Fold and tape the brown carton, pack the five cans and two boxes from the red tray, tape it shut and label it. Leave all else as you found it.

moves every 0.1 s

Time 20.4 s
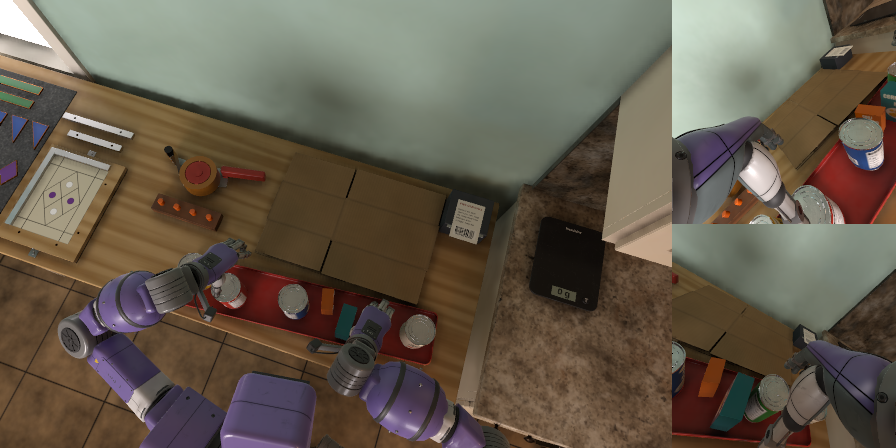C571 R520757283500600500552500585096t515488623i521606624m504606625r487607622e569718219 L442754314500600500448500415096t515512623i521394624m504394625r488393622e368748280

hold
R500498500 L500498500
R500494500e501503504 L500494500e501497501
R500488500e501503506 L500489499e501492501
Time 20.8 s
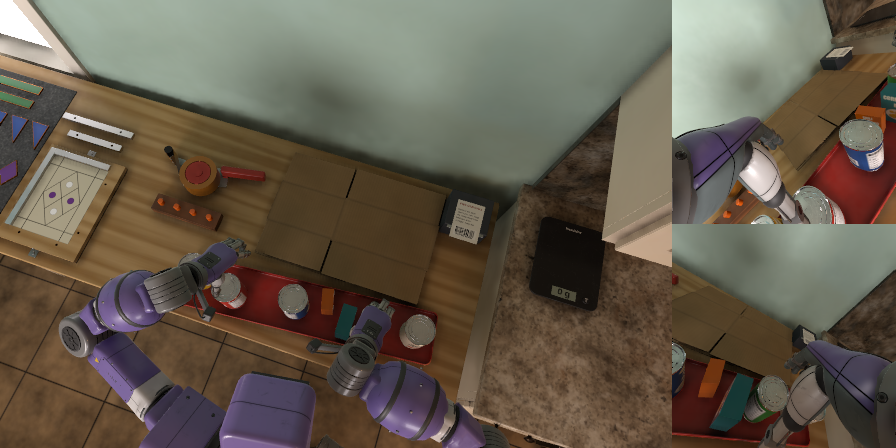C571 R520755283500600500552500585096t515488623i521606624m504606625r487607622e569719220 L442752314500600500448500415096t515512623i521394624m504394625r488393622e369748281

R500484500e500498505 L500484499e502487501
R499480499e499492503 L500479500e503485503
R499475499e498489503 L500475500e506485506
R500472500e497488503 L500472500501500500500e510486509
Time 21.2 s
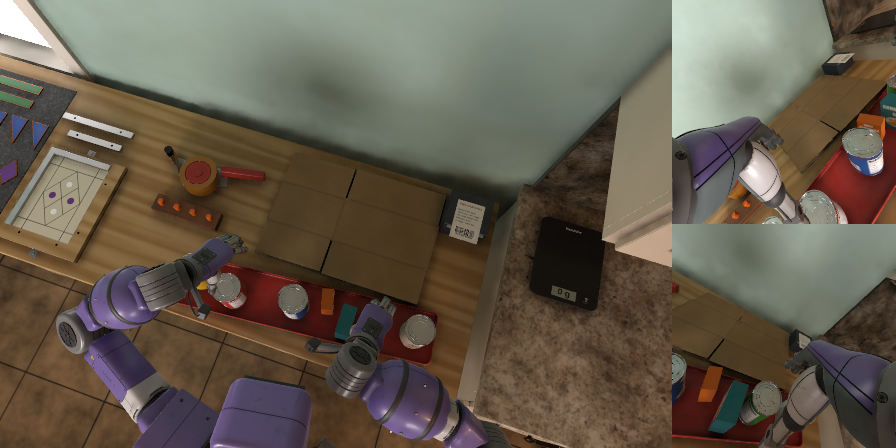C571 R519746282500600500552500585096t515488623i521606624m504606625r487607622e569716222 L442743314500600500448500415096t515512623i521394624m504394625r488393622e370742282

R501475500e497487502 L500475500e508486507
R500480500501500499500e498488501 L500480500500500500500e504485503
R499483500e498489501 L500483500e503486501
R500482500500500500500e498488501 L500482500e503486502
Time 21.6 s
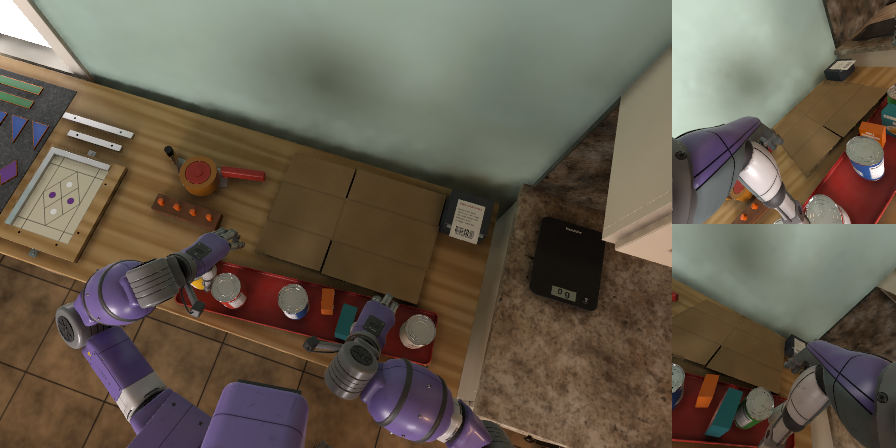C571 R519737282501600501552499585096t515488623i521606624m504606625r487607622e568711222 L442734314500600501448501415096t515512623i521394624m504394625r488393622e373736284

R500482500e498486500 L500481500e502484501
R500483500e498486500 L500482500e501484500
R500481500e498487500 L500481500e502485501
R500481500e498487500 L500482500e503485501
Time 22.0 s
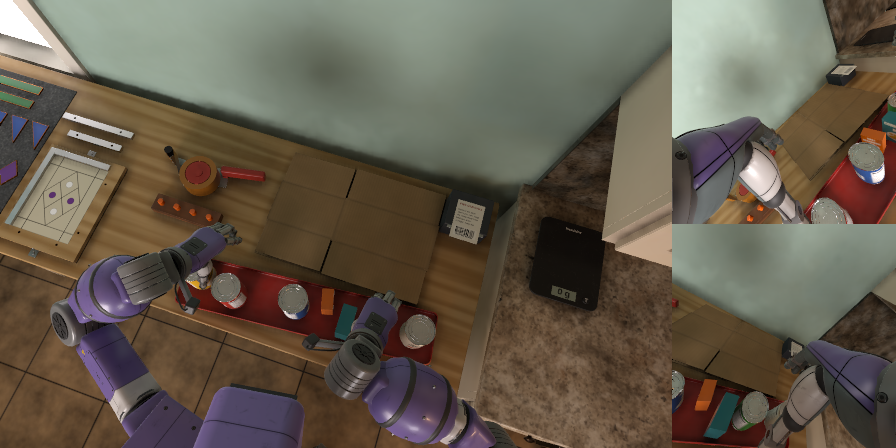C571 R519729282500600501552499585096t515488623i521606624m504606625r487607622e567705222 L442726314500600501448501415096t515512623i521394624m504394625r488393622e374729285

R500482500e498487500 L500482500e502485500
R500479500e498484500 L500480500e502482500
R500478500e498483499 L500478500e501480499
R500476500e497481499 L500476500e501478499
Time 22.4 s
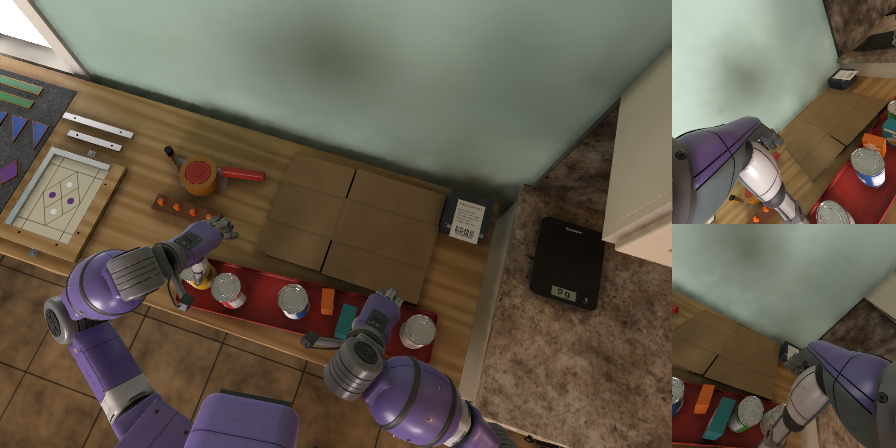C571 R519720282500600501552499585096t515488623i521606624m504606625r487607622e566699222 L441717314500600501448501415096t515512623i521394624m504394625r488393622e375722285

R500478500e497482498 L500477500e500477498
R500479500e497483498 L500479500e500479498
R500479500e497484498 L500479500501500500500e500480497
R500477500e496482498 L500477500e500478497
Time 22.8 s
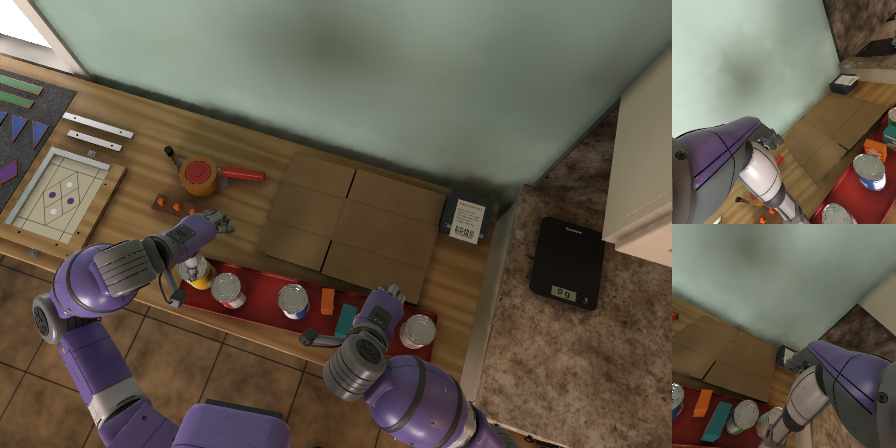C571 R519710282500600501552499585096t515488623i521606624m504606625r487607622e565691222 L441708314500600501448501415096t515512623i521394624m504394625r488393622e375713285

R500478500e496483498 L500477500e500477497
R500480500e496486498 L501480500e500479497
R500486500e496490498 L501486500499500500500e499482495
R500490501e496492496 L500490501e496483493
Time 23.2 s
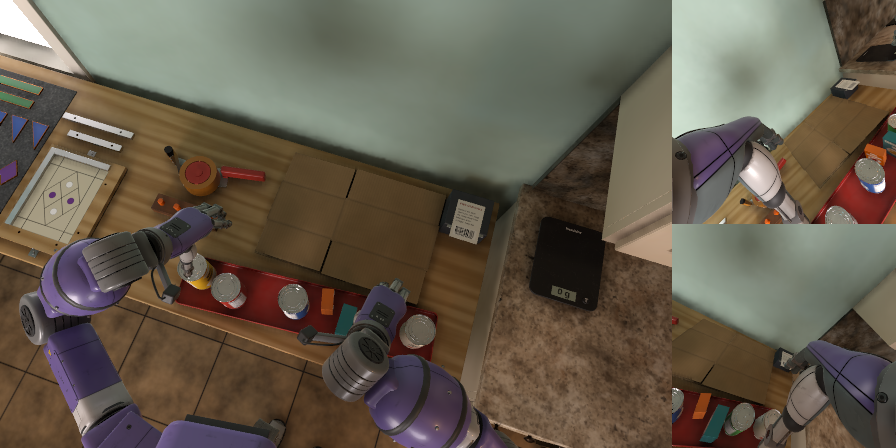C571 R519703282500600501552499585096t515488623i521606624m504606625r487607622e563685221 L442700314500600500448501415096t515512623i521394624m504394625r488393622e375704283

R501497501e497500499 L500496501
R501502501499500500500e498506502 L500501501
hold
L500498500500500500500
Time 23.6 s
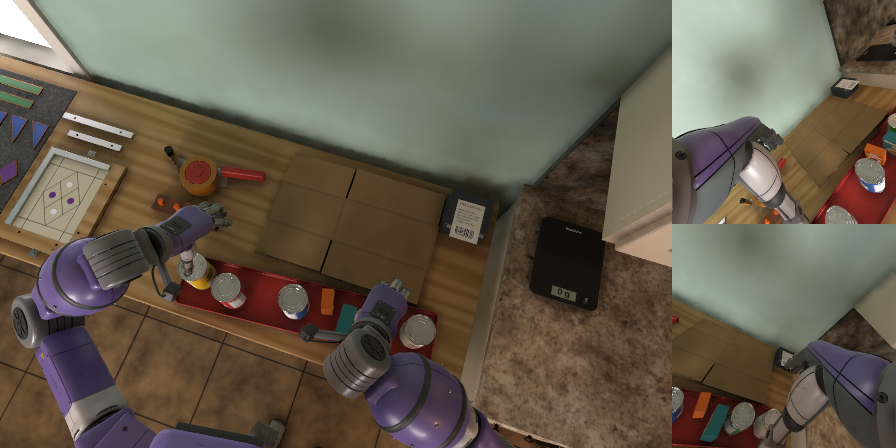C571 R520703283500600499552500585096t515488623i521606624m504606625r487607622e562686221 L442700314500600500448500415096t515512623i521394624m504394625r488393622e374702281

hold
hold
R506512499498495500500e509500489 L514510487498501502500e505498504
R512525498496490500500e517499479 L529522475495501504500e511495509
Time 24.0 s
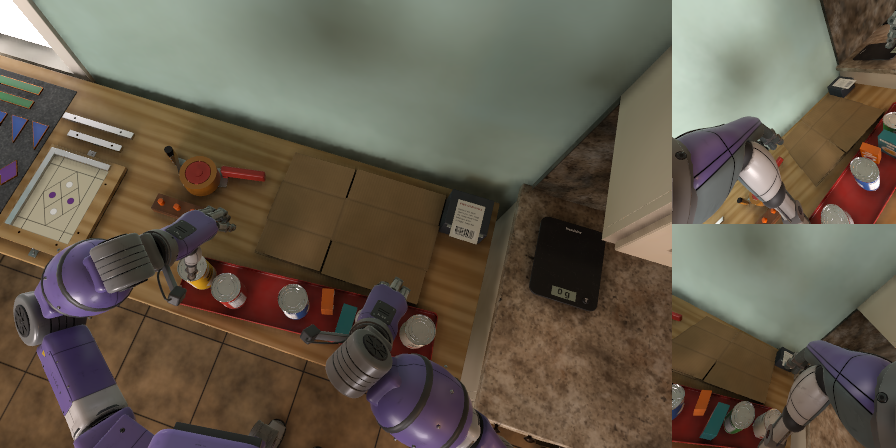C571 R521707282500600498548502588096t515488623i521606624m504606625r487607622e563686220 L445703311498600498447497415096t515512623i521394624m504394625r488393622e375701282

R517531497495488501500e519503476 L537529468494502505500e516493512
R517530497495487501500e516511480 L537528468493502505500e520494514
R516530497495487501500e514517482 L535528468493502505500e526495516
R515530497496487501500e512519483 L535527469493502505500e530496516
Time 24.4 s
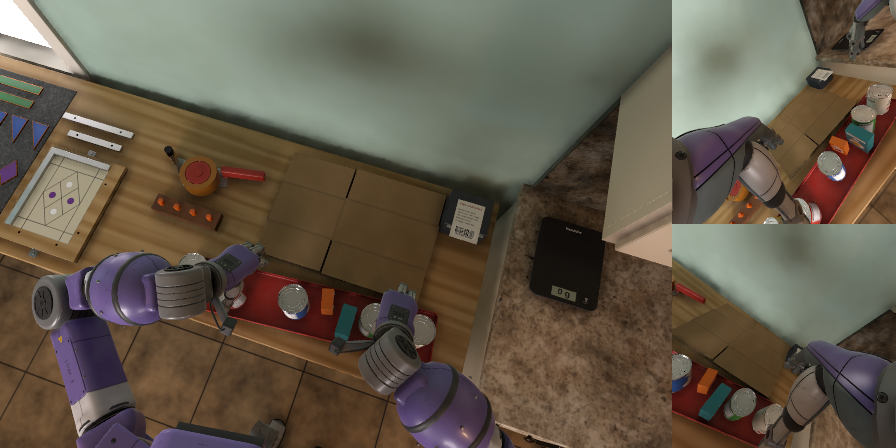C571 R528719281500600490531509595096t515488623i521606624m504606625r487607622e570690211 L460715297490599488446485417096t515512623i521394624m504394625r488393622e383699288

R516531497496487501500 L536528468493502504500e532496516
R516531497497487500500 L537528468493502504500e534493515
R516532497496487500500e507523486 L536528469493502505500e538496514
R516530497497487501500 L536527469494502504500e543495512
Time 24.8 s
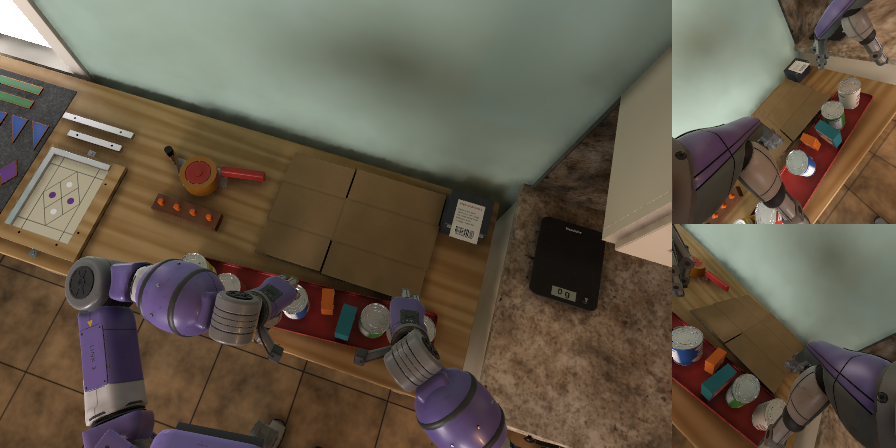C571 R534733279502599485512515598096t515488623i521606624m504606625r487607622e574698205 L475727283483596479445473421096t515512623i521394624m504394625r488393622e398697295

R516531497497487501500 L536528468493502504500e545500510
R516531496497487501500 L535528469493502504500e546508508
R515529497498487501500 L535527468493502504500e549512505
R516530497498487501500 L535527469493502504500
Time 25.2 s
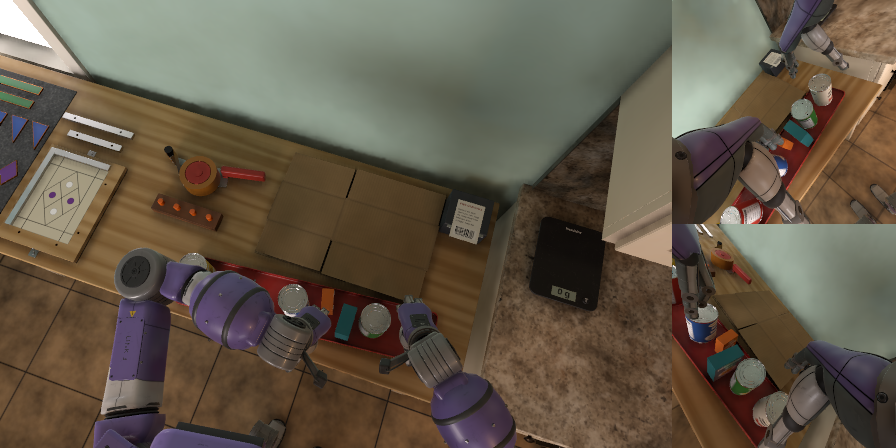C571 R541746278504598482493519598096t515488623i521606624m504606625r487607622e576706198 L490739270476592470445462426096t515512623i521394624m504394625r488393622e418699298

R516530497498486501500 L536527468493502504500
R516530497499487501500 L536527468493502504500
R516530497499487501500 L536528468493503504500
R515528496499487501500 L533526470494502503500
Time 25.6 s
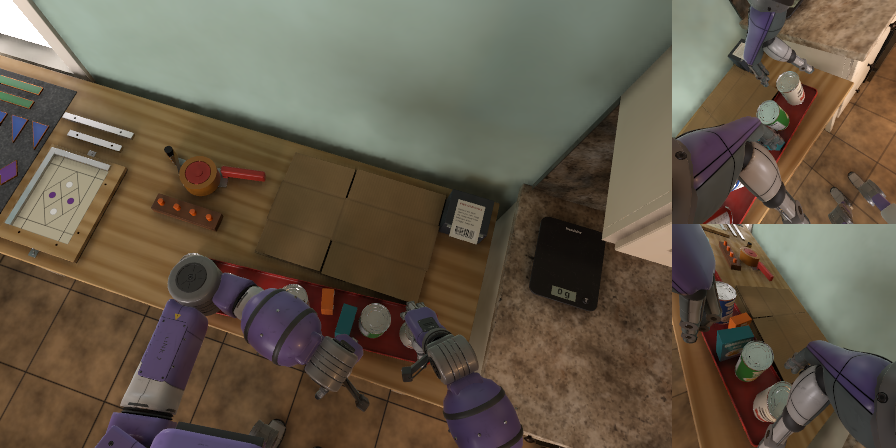C571 R548758277506598480474521594096t515488623i521606624m504606625r487607622e577711194 L505750256468587462445451433096t515512623i521394624m504394625r488393622e439706296

R510518498500492501500 L521516481496501502500
hold
R499500500 L500500500
hold
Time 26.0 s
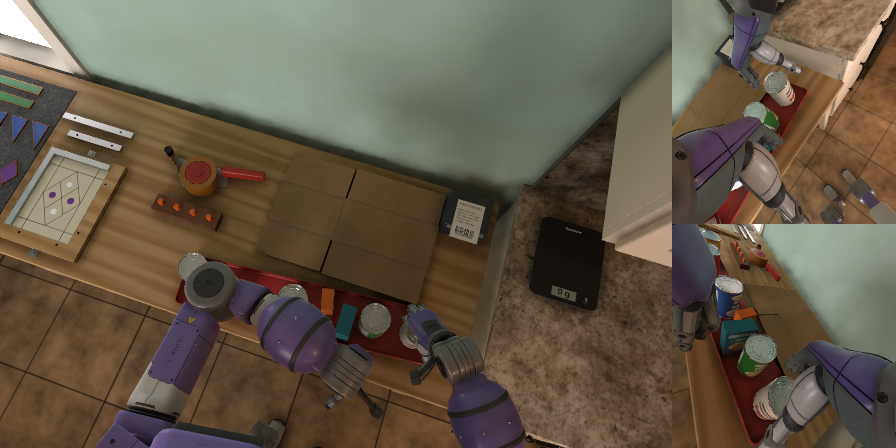C571 R549762276506598481469520593096t515488623i521606624m504606625r487607622e577713193 L508753253467586460446448434096t515512623i521394624m504394625r488393622e446709293

hold
Lt517491502i501493497m500497500
Lt548461497i502480490m500484497r499492498
Lt559431479i504471482m500471491r498479491
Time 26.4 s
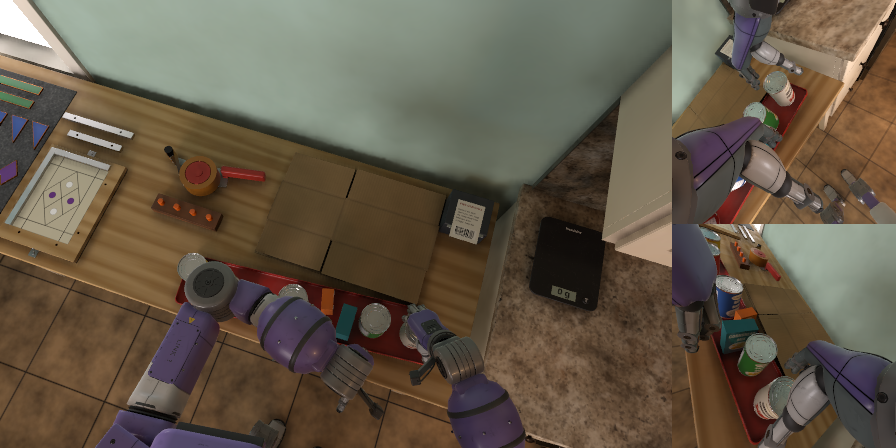C571 R550762276506598481469520593096t515488623i521606624m504606625r487607622e577713193 L508753253467586460446448434093t550491624i522382619m504383624r487388620e445709293

Lt537412459i505469476m500463482r496474486
Lt495419454i504481482m500471481r496474481
Lt478449470m500485489
Lt481478488m500493493r499490491
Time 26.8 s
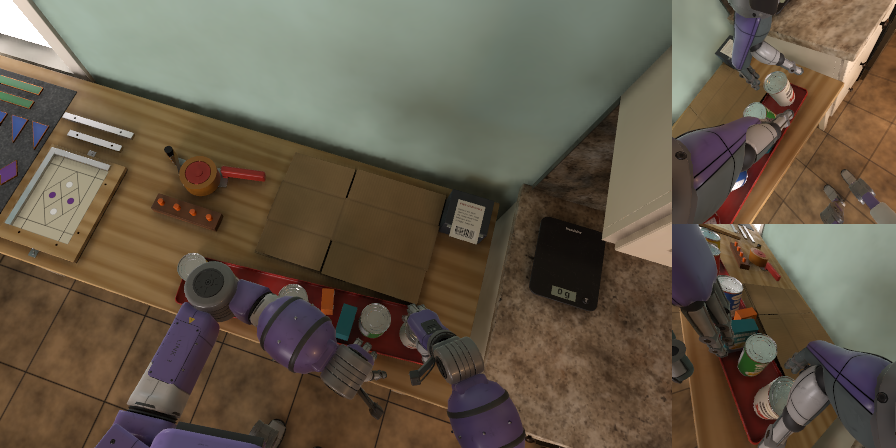C571 R550762276506598481469520593096t515488623i521606624m504606625r487607622e577713193 L508753253467586460446448434030t562400576i527360601m504348604r483359601e445709294

Lt490494498i500497496r499495495
Lt496498499
Rt517509502i501507497m500503500r500501500 Lm501501500
Rt548539497i502520490m500516497r499508497 Lm501501500
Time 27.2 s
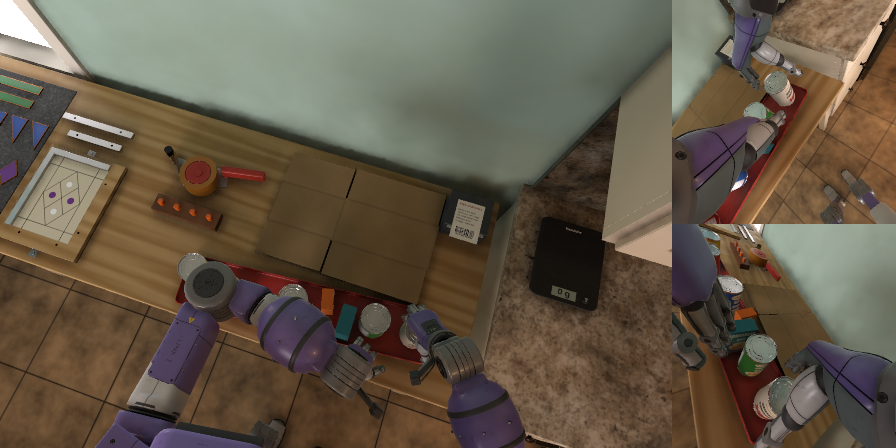C571 R550762276506598481469520593096t525493625i522609623m504608625r487608622e577713193 L508753253467586460446448434025t555396574i526360601m504351608r482355597e445709294

Rt559569479i504529482m500529491r498521491 Lm500496495
Rt537588459i505531476m500537482r497526486
Rt498579456i504519482m500529481r496526482
Rt481549471i502509490m501514489r497516486
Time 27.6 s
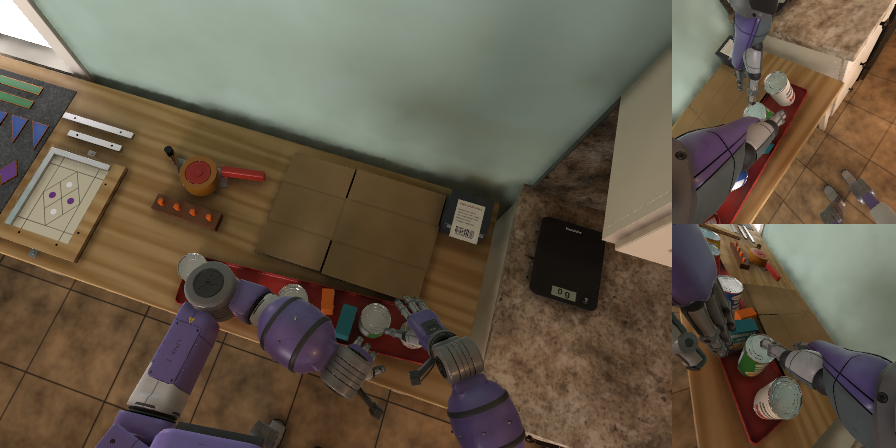C571 R550762276506598481470520593039t573590581i526640601m504649607r484638605e577713193 L508753253467586460446448434026t555396574i526360601m504350606r482355597e445709294

Rt481521488m501507493r498509491
Rt488507498i500503496r499505495 Lm500501500
Rt494503499 Li499503503m500497496r501507507
Rt497502499r500501499 Li498511510r503513513
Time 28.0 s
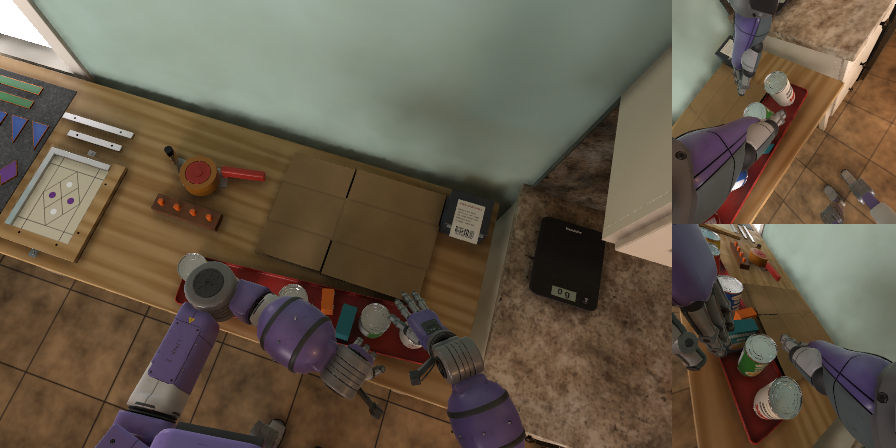C571 R550762276506598481469520593029t556603576i526640601m505653602r482645597e577713193 L508753253467586460446448434024t555396574i526363604m504351607r483359601e445709294

Lr502513512
hold
hold
hold
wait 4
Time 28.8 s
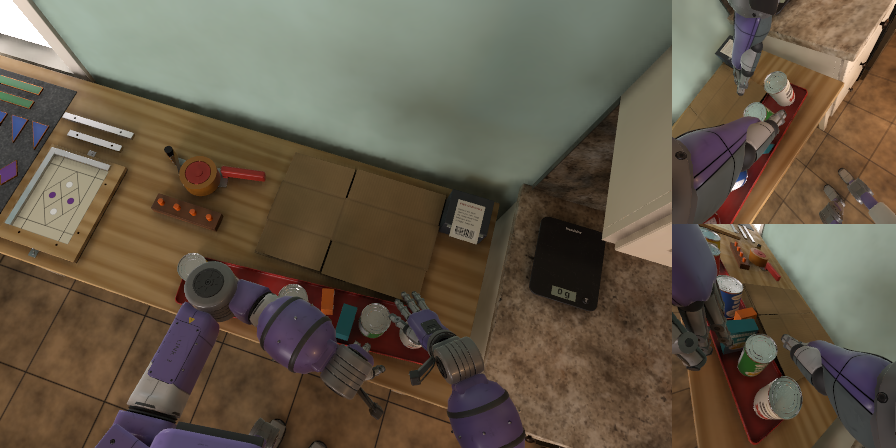C571 R550762276506598481469520593028t556604575i526640601m505653602r482645598e577713193 L508753253467586460446448434019t555396574i524374613m504350606r484369611e445709294

B503502503
B513506511
B527513523
R500502505499499500500 B539521534
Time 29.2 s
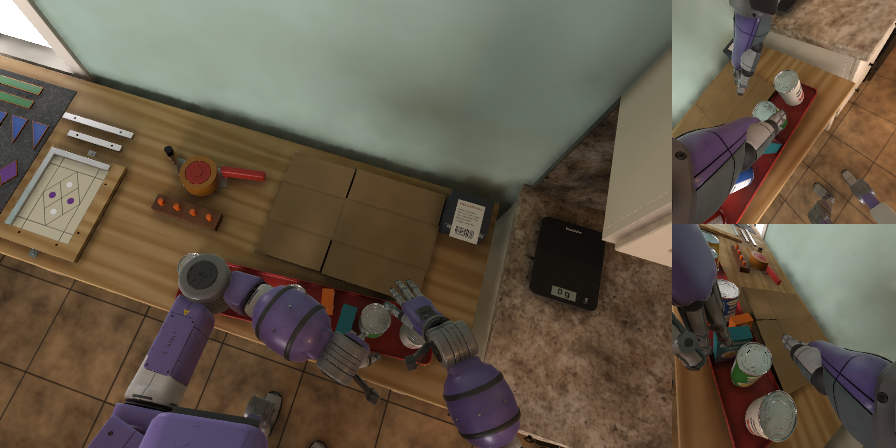C571 R546761287507598482465520592028t556604575i526640601m505653602r482645598e577713202 L506753262469586459449449431019t555396574i524374614m504350606r484369611e443709299

R500502506 B548526542
B552528545
B551527545
B546525541
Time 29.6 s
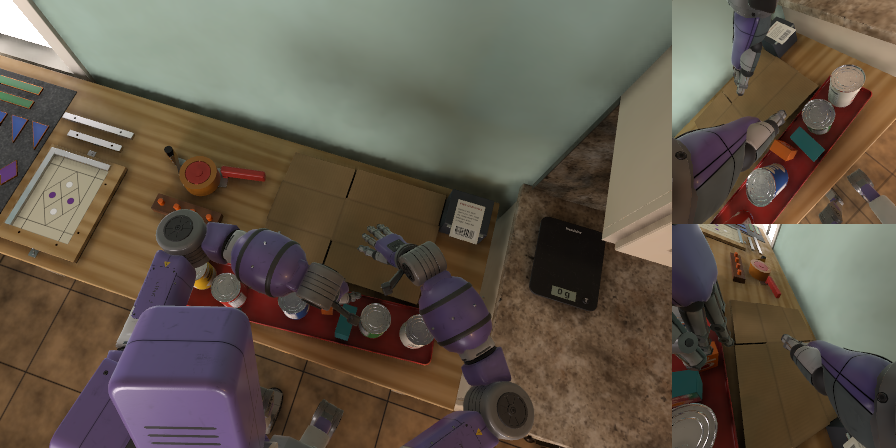C571 R533762323510598482453521586028t556604575i526640601m505653602r482645598e575713241 L496753293475586455458448425019t555396574i524374614m504350606r484369611e429709320

B538520534
B525513522
B512506511
hold
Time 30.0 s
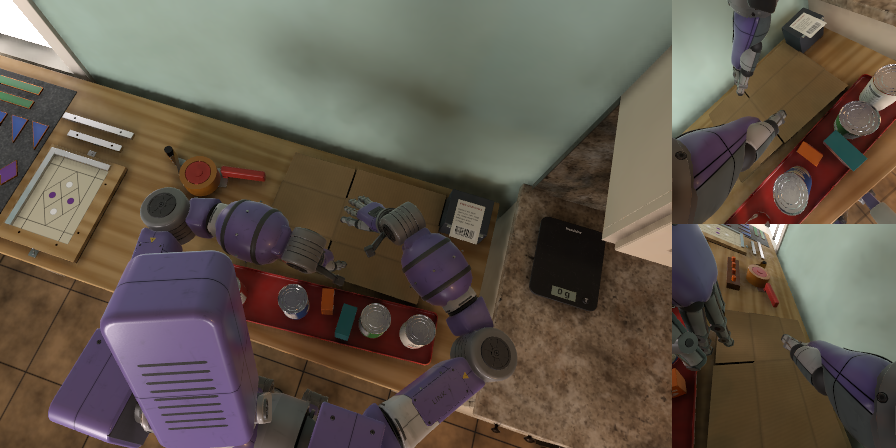C571 R525762339511598482448521583028t556604575i526640601m505653602r482645598e571713263 L490753306477585453462448423019t555396574i524374614m504350606r484369611e420709331

hold
hold
hold
hold
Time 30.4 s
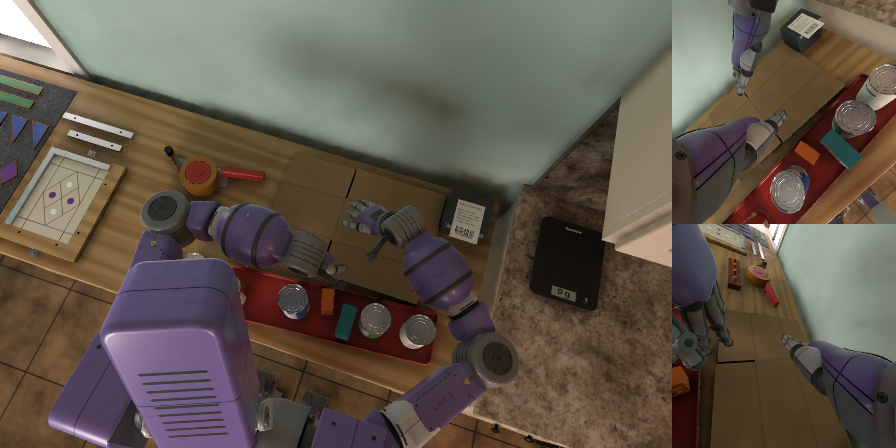C571 R526762337511598482448521583028t556604575i526640601m505653602r482645598e571713262 L491753305477586454462448423019t555396574i524374614m504350606r484369611e420709330

hold
hold
R500522499 L500512499
R499544500 L500525500
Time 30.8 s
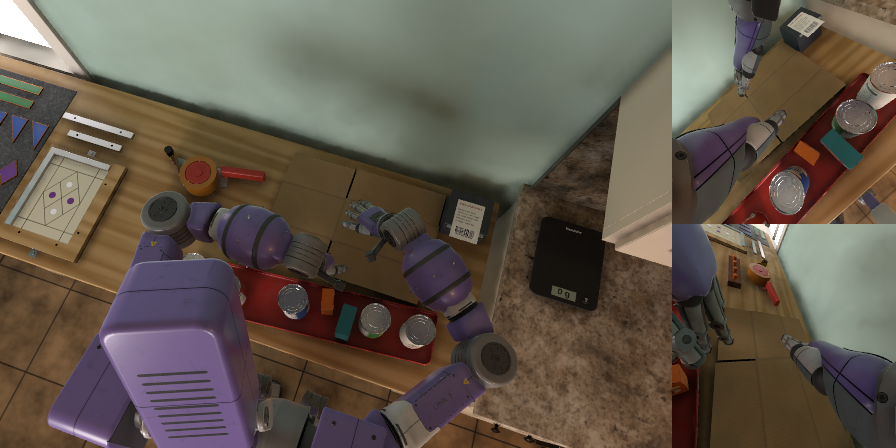C571 R525767337511598482448521583028t556604575i526640601m505653602r482645598e571714262 L491756305477586454462448423019t555396574i524374614m504350606r484369611e420710330

R499555499 L499531500
R499553500 L499530499
R499552499 L499530498
R499548499e492518500 L500528499
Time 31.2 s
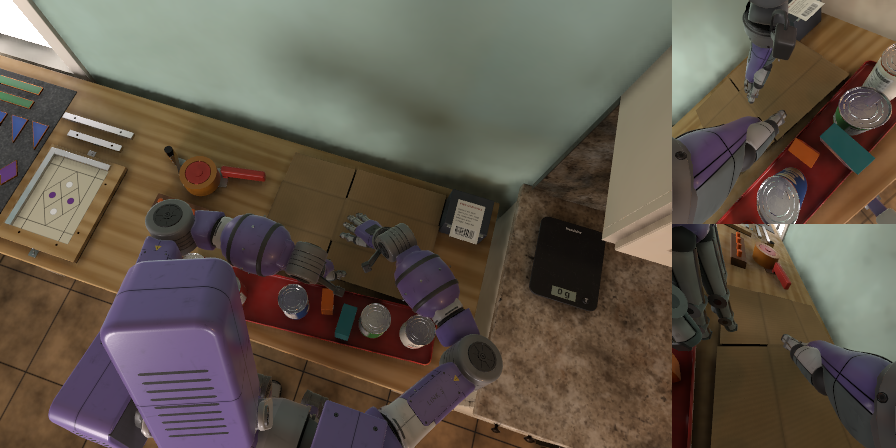C571 R525789337511598482448521583028t556604575i526640601m505653602r482645598e568725261 L490769304477586454462448423019t555396574i524374614m504350606r484369611e419717329

R500540499e493514500 L500525499
R500531500e494511501 L500521499
R500523500 L500517500
R501520502 L500514500
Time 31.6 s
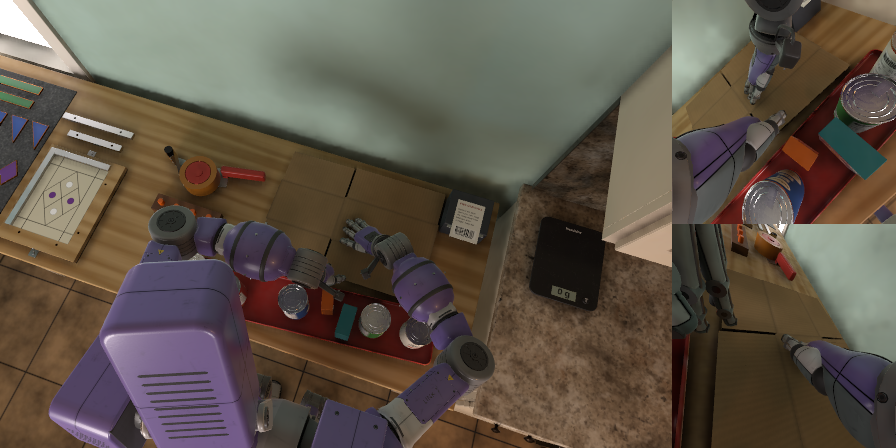C571 R525799337509599486448517584031t556604575i526642599m505657598r482645597e566729261 L490777304477586454462448423019t555396574i524374614m504350606r484369611e418722327

R505517509m499497504 L500509501
R509514516i500501498m498496505
R511512520i499501498m497494507
R512510520i498500499m496493509
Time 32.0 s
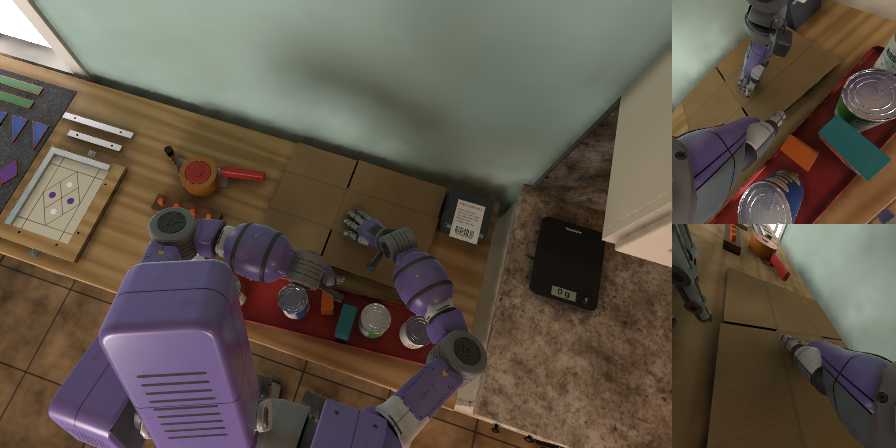C571 R527801344507599489447513584033t556604575i528644596m507659594r484647595e563731264 L490779304477586454462448423019t555396574i524374614m504350606r484369611e418723327

R510511515m495494508r498498503
R508512508i497497502m495493509r498497503
R504515498i497499499m494492510r497498502
R501518490i497496502m494491511
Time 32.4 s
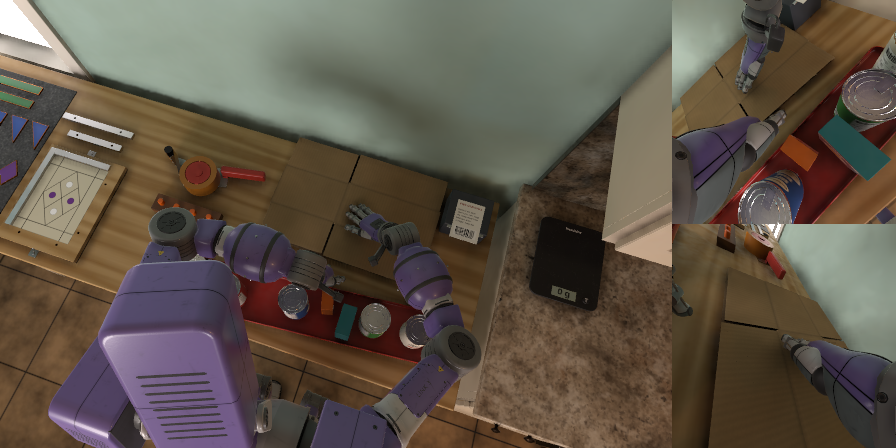C571 R528802348507599490447512584034t556604575i527646593m505660593r482648594e561731266 L490778304477586454462449423019t555396574i524374614m504350606r484369611e418723327

R501517489i498498500m494490512r498496504
R502515492i499498500m496488515
Ri500497502m497486517
Ri501497503m498485518r502492509
Ri501497505m498483520r502492510
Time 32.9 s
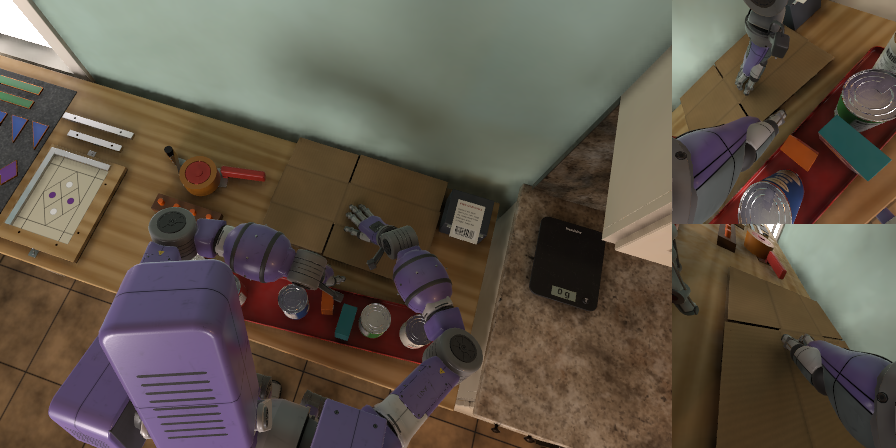C571 R528802347507599491447511584035t556604575i525646591m503661591r480648593e561732265 L490779304477586454462448423019t555396574i524374614m504350606r484369611e418723327

Ri502497505m499482521r503491510
Ri502496505m499481521r503491511 L501500502
Ri502496505m499480522r503493509 L502500502
Ri502496505m499479522r503493509 L502500502
Ri501496506m499478523r503491510
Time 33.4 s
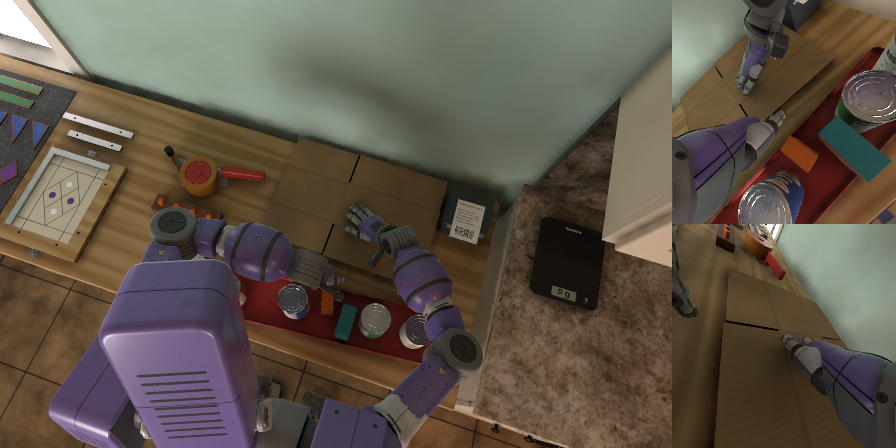C571 R528802348507599492447511584033t556604575i526645594m504660594r481647595e561732265 L490778304477586454462448423019t555396574i524374614m504350606r484369611e418723327

Ri501496506m499477524r503492509
Rm498476524
Ri501496506m499475524r503492509 L499509504501501500500
Ri501495506m499474524 L496525508503502499500
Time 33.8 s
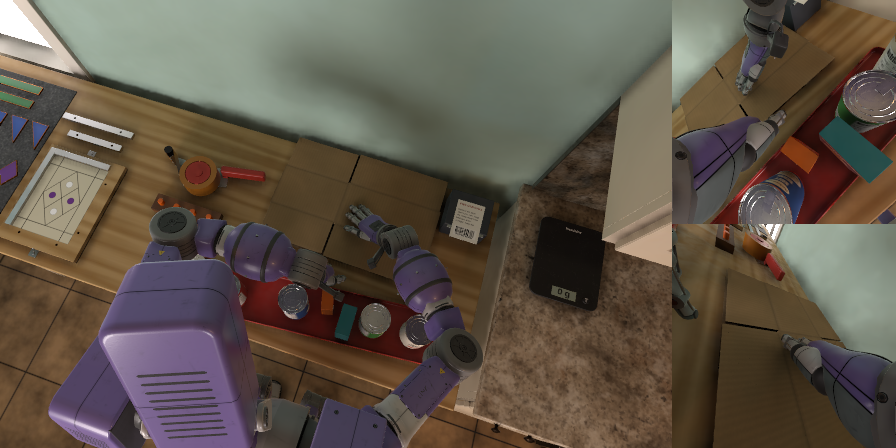C571 R528802348507599492447510584032t556604575i527644596m504658596r482646597e561732265 L490780305477586455462449423019t555396574i524374614m504350606r484369611e418724327

Ri501496505m499473525r503492508 L496533510e491510496
Ri501495505m499472525r503493507 L498530508502501499500e495509496
Ri501496504m499471525 L501522507503500498500e497507497
Rm499470525r503493506 L502517507504500497500
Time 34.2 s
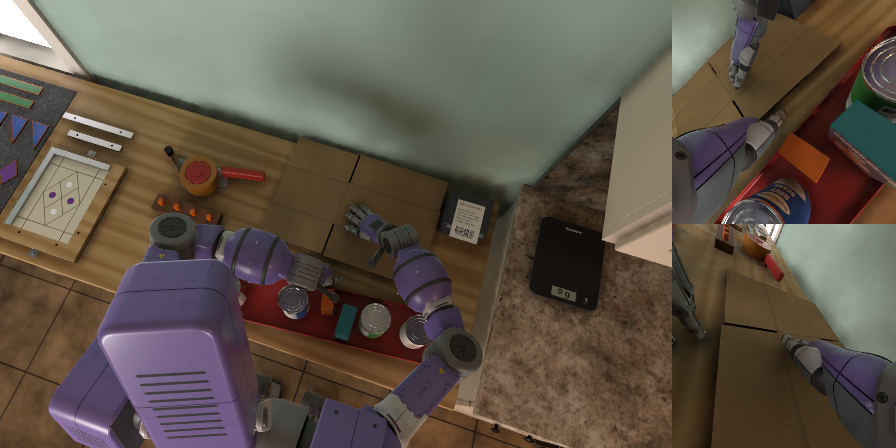C571 R527801348506600493447510585031t556604575i527643598m504657598r482644599e561732265 L489791308477588457460452422019t555396574i524374614m504350606r484369611e416728325

Ri501497503 L503511509505500497500
Rm499469525r503494506 L503505509
Ri501498502r503493507 L503501508503500499500
L502498507505500498500
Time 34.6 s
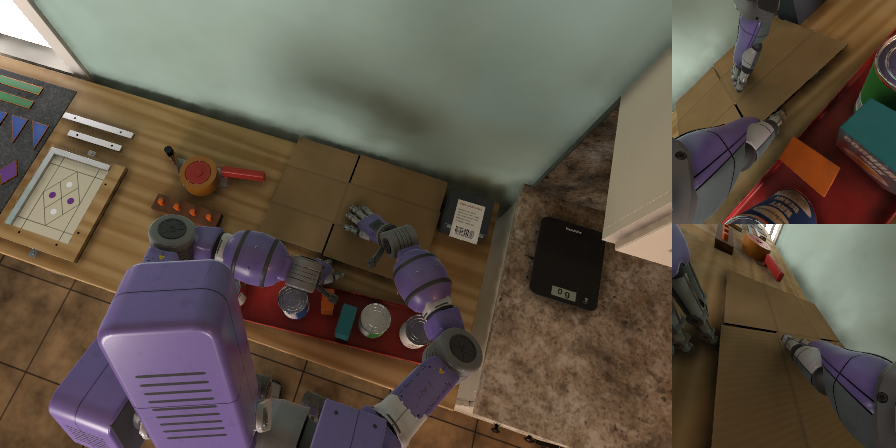C571 R527801348506600493448509585030t556604575i527642598m504656598r483643599e561732265 L490794311481591464458459419018t555396574i524374614m504351608r484369611e415728325

Ri501499501r502494506 L502495506507499496500
Rr502495505 L502492506509499495500
R505518489 L502493506511500495500
L502497507513500494500
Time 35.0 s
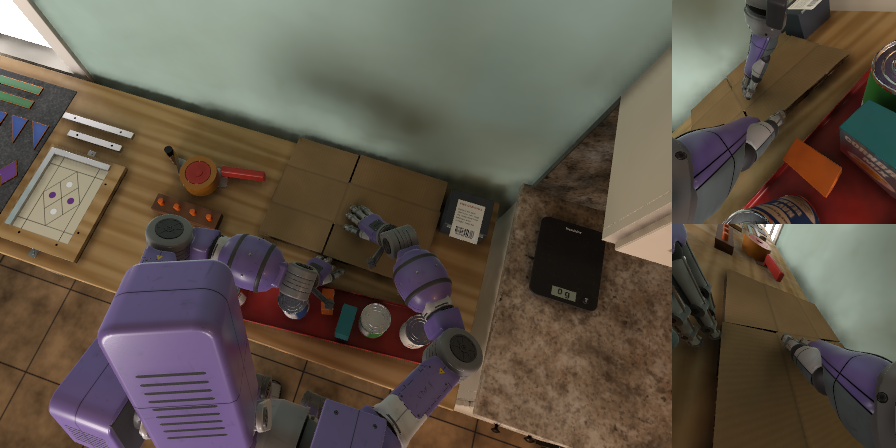C571 R527801348506600493448510585030t556604575i527642598m504656599r483643599e561732265 L490792312487596474456471415015t555396574i524374614m506357614r484369611e414728325

Ri501500501m499470525r502496505 L503500507515500492500
Ri501500500r502496504 L503501508517499491500
Rr502497503 L504496511514499493500e498500500
Ri501496504 L506489516
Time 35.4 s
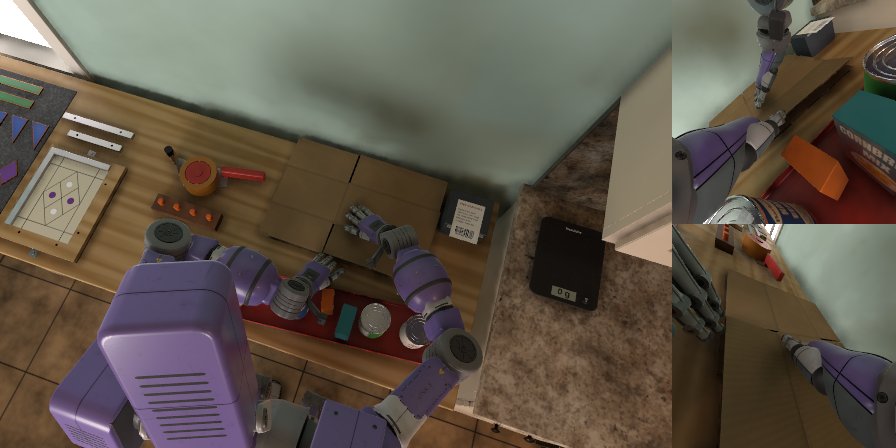C571 R527801348507599492448510585031t556604575i527643598m504656598r483644599e561732265 L491793314496600493454492412012t555396574i524374614m506363619r484369611e412731324

Ri501500500r502497503 L509490523501500500500
Ri502500499m501469526 L510501528495499503500
Ri504500498m503469526 L510513529493499504500
Ri504500499m504468526 L508522528494499503500r499496496
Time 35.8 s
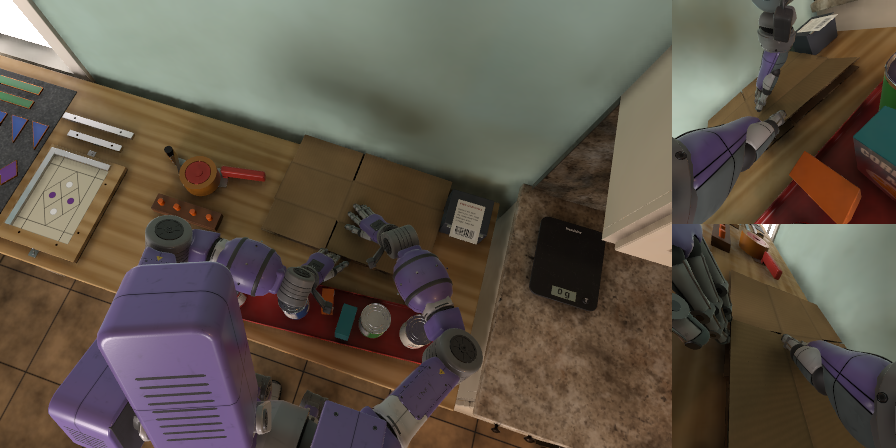C571 R528801348507599492449510586031t556604575i525643598m497656598r482644598e561732265 L494794319493599487453485413008t555396574i524374614m509372624r487376615e414729325

Ri505500498m506469526 L506526527496498502500r497491492
Ri504500498m508469526 L504525525r494489492e506505498
R501503504500500500500i503500498m511469525r502498503 L502502504499500500500r492484489
Ri503500497m512469525
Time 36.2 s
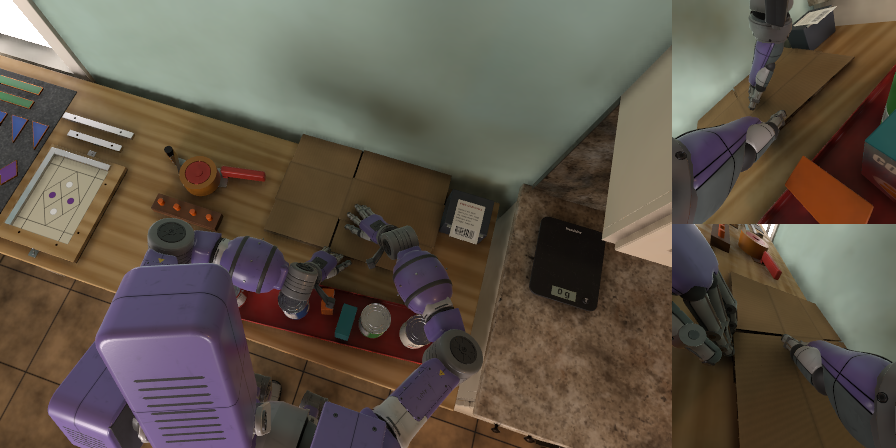C571 R528801349506600495450507586028t556604575i528642599m497651604r484642600e562732264 L495797319493599485452483414009t556396574i524374614m509370623r486376613e414730324

Ri500500499m510473520r500501499
Ri498501498m509475515r498503497
Rm509479513
Rm509481512r499502498
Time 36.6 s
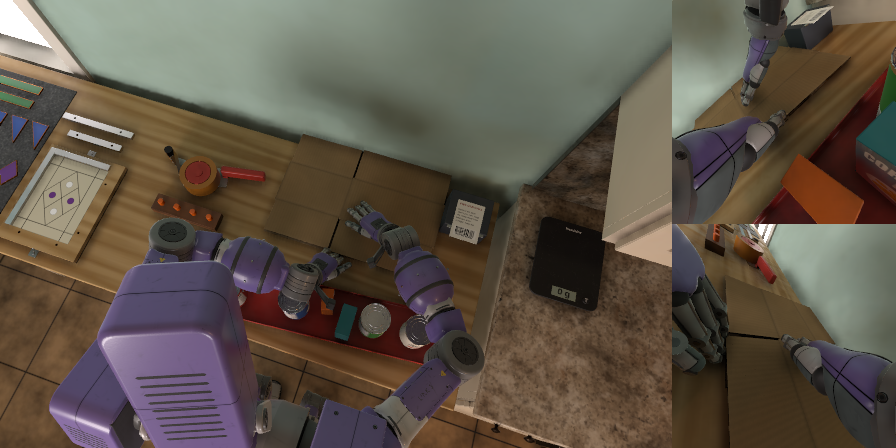C571 R528799350505600497450505587025t556604575i527643597m503643611r483645598e562732264 L495797319493598483452482414010t555396574i524374614m507368622r483373612e414730324

R501509495m508483512r500501498 L501498507499498502500
Rm508484511r500502498 L500496501496498503500
Rm508486510 L500495496494497504500r496492494
R500509495m508487509r500501498 L500494492493497505500m498484484r496493495
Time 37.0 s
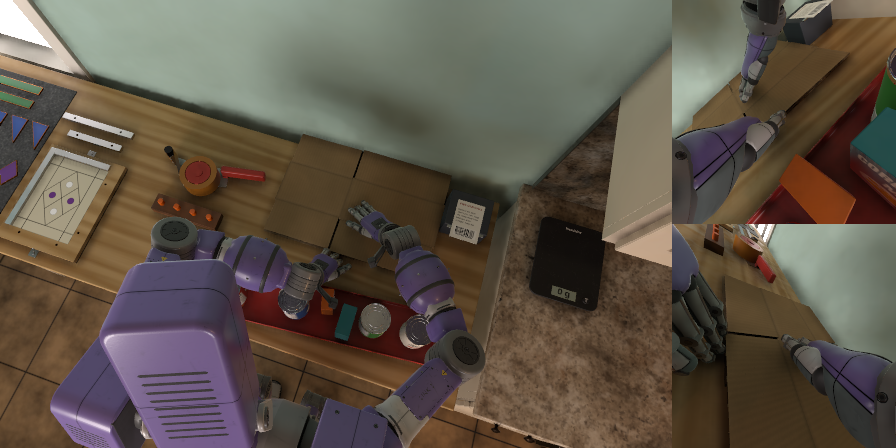C571 R529799350505600497451506587025t556604575i527643596m505645611r483645598e562732264 L495796316489597478454476414014t556396574i524374614m506359615r481366607e416730324

Rm507489508r500502498 L499494489493497505500r496494495
Rm507490507 L499495487493498505500
Rm506491507r500501498 L499497489494498503500
Rm506492506r499502498
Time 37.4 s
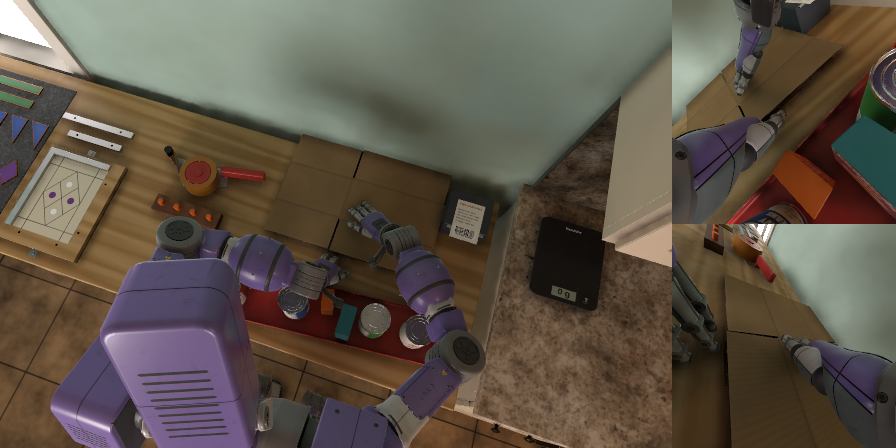C571 R529800350505600496451506587026t556604575i527643596m506646609r483645598e562732264 L494794311484594469459465416019t556396574i524374614m504350606r477360602e418730324

Rm505491508 L500500499
Rm505492507r500501498 L500500500
Rm505493506r500502498
Rm505494505
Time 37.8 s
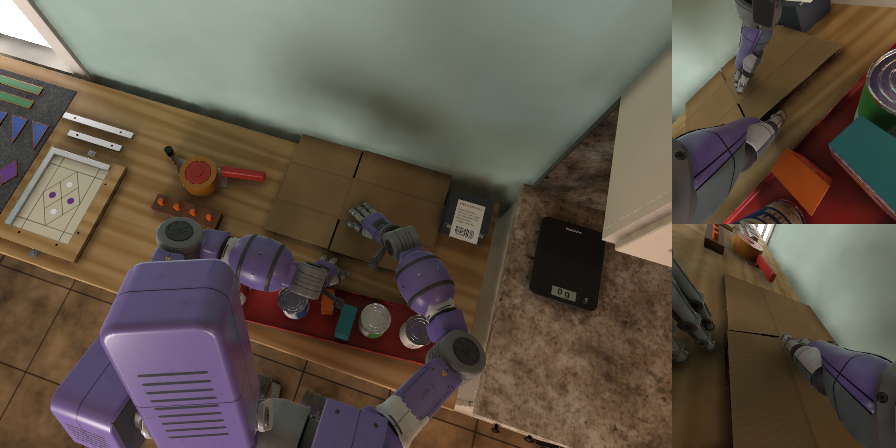C571 R529800350505600496451506587027t556604575i527643596m506648608r483644599e562732264 L494794311484593468460464416019t556396574i524374613m504350606r477360602e418730324

Rm505495505r500501498
Rm505496504r500502498 L499501500
Rm504497503 Le501496501
Rr500502497
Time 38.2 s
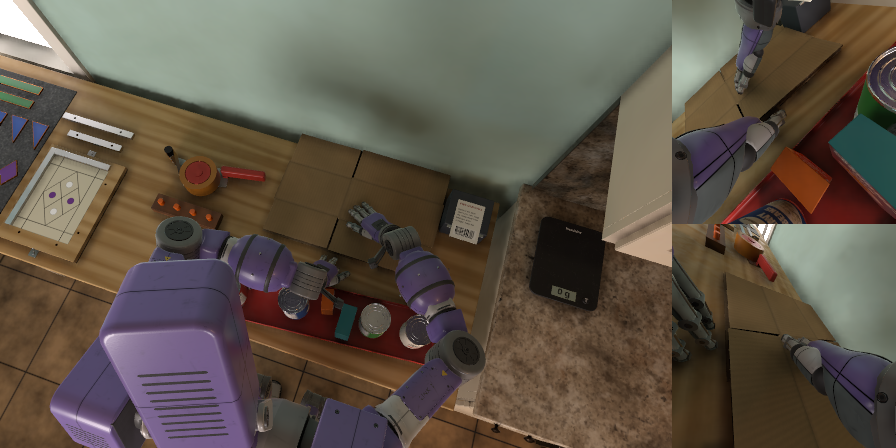C571 R529800349506600496451506587028t556604575i527643596m506650606r483645598e562732264 L494794311484593468460464416019t556396574i524374613m504350606r477360602e418730324

Rm503496504r500502498
Rm502496503
Rm502497503r500501498 Lr505504503
Rm502498502r500502498 Lr507508507
Rm502499501 Lr506509507
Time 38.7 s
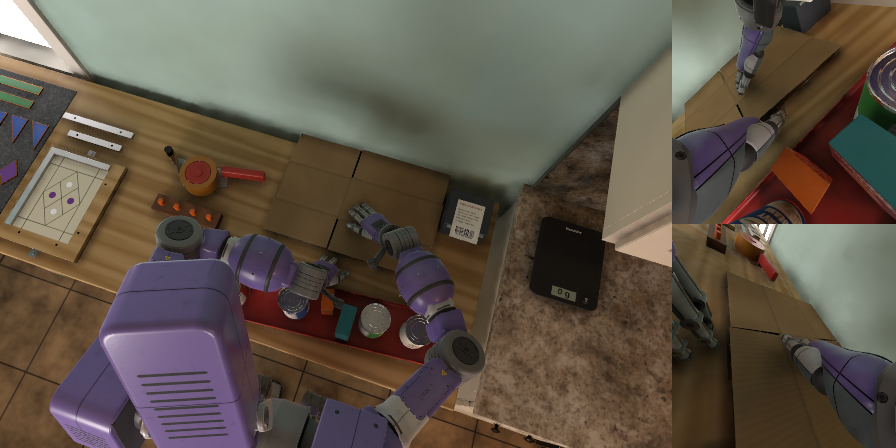C571 R529801349506600495450507586029t556604575i527643596m506652604r483644599e562732264 L494794311484593468460464416019t556396574i524374613m504350606r481364605e418729324

Rm501499501r500501498 Lr503506505
R499504499496499499500r499502498
hold
hold
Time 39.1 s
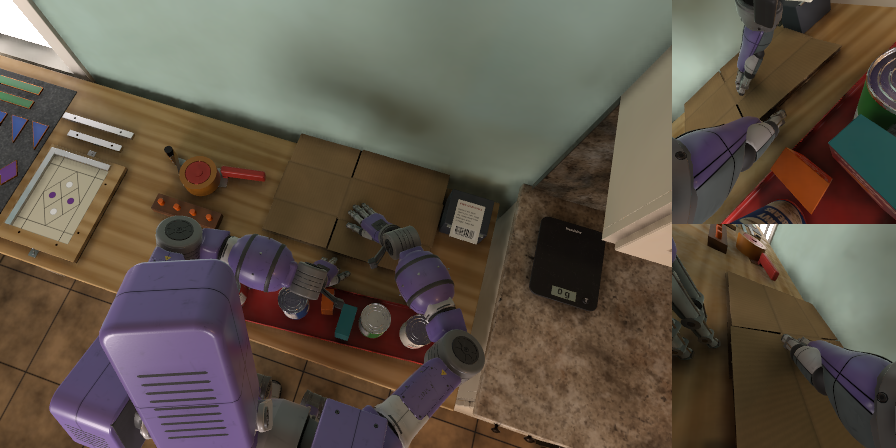C571 R529801349506600494450508586030t556604575i527643596m505653602r482645598e562732264 L494794311484593468460464416019t556396574i524374613m504350606r484370610e418729324

Rm501497503
hold
Rm500497503
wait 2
L501505501501501500500
Rm500497504 L503510501502501499500
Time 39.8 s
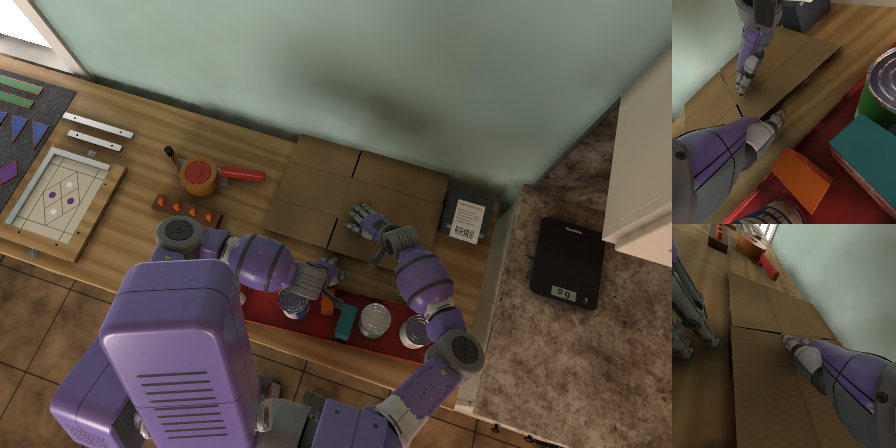C571 R529801349506600494450508586030t556604575i527643596m505653602r482645597e562732264 L494794311484594469459465416019t556396574i524373613m504350606r484370610e419729324

L504510503503501498500
L503508506505500498500
L502507508505500498500
L502506508504500498500
